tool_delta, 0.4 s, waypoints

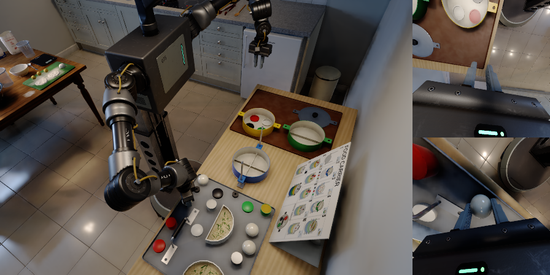R -156 987 502, 0 100 0, -36 0 93, 42. L 234 721 1150, 0 100 0, -83 0 55, 22. Base. Camera 1013, -5 75 66, 100 7 0

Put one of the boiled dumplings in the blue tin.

R484503458500500500499 L500500500 B500500500
